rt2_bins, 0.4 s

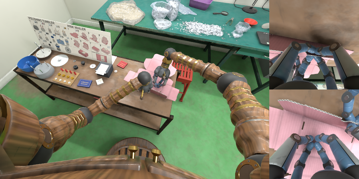R 676 -103 24, -35 15 -93, 70 70 -15, 12, tips 0 -16 179, 17 0 179, -2 15 178, -15 2 178. L 628 7 53, 40 -2 -92, -61 74 -29, 2, tips 0 13 170, 12 8 169, 2 -8 169, -10 -2 170. Base. Camera 100 10 856, 52 7 -85, 14 -99 0

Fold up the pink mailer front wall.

0 128 128 128 128 128 128 221 128 128 128 128 128 128 129 130 128 126 127 128 127 127 127 129 153 128 255 128 128 128 128 128 128 128 128 128 128 128 128 128 128 128
